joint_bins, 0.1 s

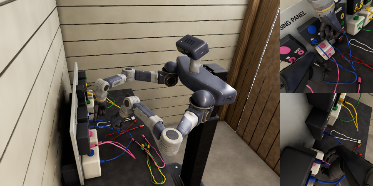R joints 13 93 -80 56 78 -95 147, 631 -60 234, 28 54 -80, -11 -80 -58, 22, tips 15 29 124, 24 65 126, 6 65 126, -10 41 64, -22 40 58. L joints 33 91 -82 97 77 -72 56, 495 36 229, -22 -16 -96, -95 25 17, 0, tips 15 -42 124, 24 -50 125, 6 -51 125, -10 -42 61, -21 -40 55. Torso joints 602. Base. Camera 620 962 1014, -22 -83 -51, -97 25 2

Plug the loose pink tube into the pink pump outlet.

130 128 129 131 128 127 129 53 128 128 128 128 128 128 128 128 128 128 128 129 128 128 128 128 128 128 128 128 128 128 2 128 128 128 128 128 128 128 128 128 128 128 128 128 128 128 128 128 128 128
